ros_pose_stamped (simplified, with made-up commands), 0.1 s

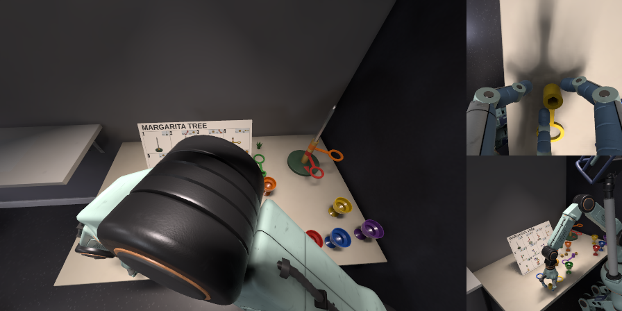R 155 475 28, -1 1 -100, 92 -39 -1, 47, tips 0 -27 147, 30 17 146, -29 17 147. Base. Camera 56 205 666, 62 -4 -79, -6 -100 0
pose: {position: {x: 0.1553, y: 0.4750, z: 0.0276}, orientation: {x: -0.835, y: -0.550, z: 0.002, w: 0.005}}
gripper: {position: 0.0472}
thumb: {thumb_x: 0.0000, thumb_y: -0.0268, thumb_z: 0.1469}
index: {index_x: 0.0296, index_y: 0.0167, index_z: 0.1464}
middle: {middle_x: -0.0294, middle_y: 0.0170, middle_z: 0.1469}
base: {forward: 0.0000, left: 0.0000, turn_left: 0.000}

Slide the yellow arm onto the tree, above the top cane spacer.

pose: {position: {x: 0.1552, y: 0.4753, z: 0.0280}, orientation: {x: -0.835, y: -0.550, z: 0.001, w: 0.005}}
gripper: {position: 0.0336}
thumb: {thumb_x: 0.0000, thumb_y: -0.0267, thumb_z: 0.1469}
index: {index_x: 0.0166, index_y: 0.0097, index_z: 0.1474}
middle: {middle_x: -0.0165, middle_y: 0.0100, middle_z: 0.1469}
base: {forward: -0.0001, left: 0.0000, turn_left: 0.000}
